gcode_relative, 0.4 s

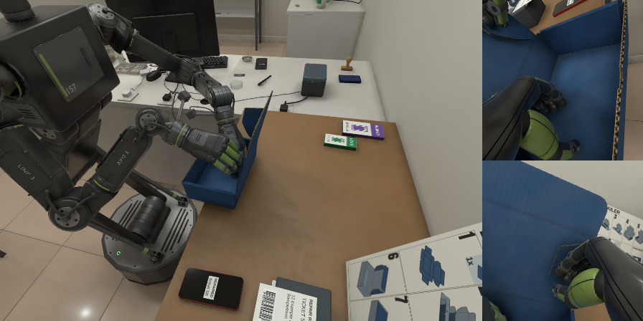R 558 -88 153, 45 20 -87, 88 -27 39, 7, tips 15 36 125, 21 59 126, 4 58 125, -12 58 122, -28 60 109. L 503 18 16, -3 -2 -100, -55 84 0, 54, tips 15 -11 124, 21 -80 125, 4 -81 124, -13 -83 122, -27 -85 109. Base. Camera 708 -509 609, -20 67 -72, 97 24 -6

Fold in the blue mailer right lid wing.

T1 G91 G1 X-39.0 Y-31.5 Z3.2 A0.7 B0.4 C11.5 S6.3
T1 M100 (index) 0.0 -2.8 -0.7
T1 M100 (middle) 0.0 -2.4 -0.2
T2 G91 G1 X-0.1 Y-0.4 Z0.1 A0.0 B0.0 C0.0 S54.2
